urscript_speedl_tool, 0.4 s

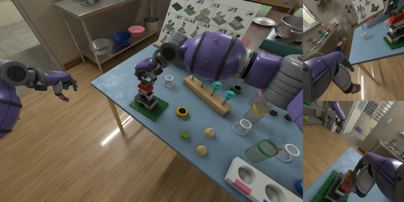R -27 412 419, 0 100 0, -81 0 58, 2, tips 17 35 107, 18 59 108, 6 44 74, -10 40 66. L -339 428 374, 0 100 0, -26 0 -96, 27, tips 14 -18 124, 15 -76 125, 7 -43 74, -10 -41 66. Base. Head 0 52. Camera 1316, 0 79 62, 100 0 0

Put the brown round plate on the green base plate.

speedl(in_tool([0.000, 0.000, -0.045, 0.00, 0.00, 0.00]), a=5) # right
rq_move(246) # right
set_thumb([0.000, 0.001, -0.003]) # right
set_index([0.001, -0.001, -0.003]) # right
set_middle([0.000, 0.000, 0.000]) # right
set_ring([0.000, 0.000, 0.000]) # right
speedl(in_tool([0.000, 0.000, 0.000, 0.00, 0.00, 0.00]), a=5) # left
rq_move(184) # left
set_thumb([0.000, 0.000, 0.000]) # left
set_index([0.000, 0.000, 0.000]) # left
set_middle([0.000, 0.000, 0.000]) # left
set_ring([0.000, 0.000, 0.000]) # left
set_base([0.000, 0.000, 0.000])
set_head([0.00, 0.00])
